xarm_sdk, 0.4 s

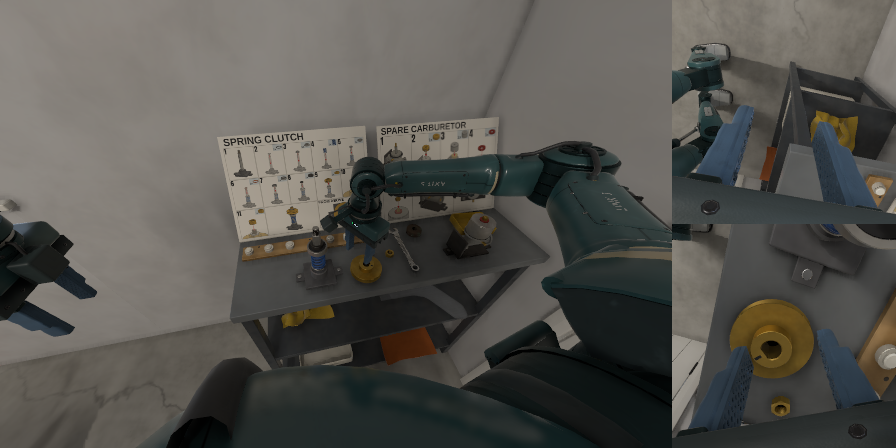R 418 -223 79, 1 1 -100, 93 36 1, 49. L 395 260 195, -1 0 -100, 98 -19 -1, 46. Base. Camera 106 -32 504, 68 -28 -68, -39 -92 0
right.set_servo_cartesian([417.9, -223.1, 78.6, 179.3, -0.2, 110.9])
right.set_gripper_position(382)
left.set_servo_cartesian([395.0, 260.1, 195.5, -179.6, -0.1, 79.1])
left.set_gripper_position(352)
base.move(0.0, 0.0, 0.0)

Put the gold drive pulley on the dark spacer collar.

right.set_servo_cartesian([410.3, -246.5, 53.1, 179.6, -0.1, 124.2])
left.set_servo_cartesian([395.1, 260.1, 195.5, -179.6, -0.1, 79.1])
base.move(0.1, -0.1, 0.0)
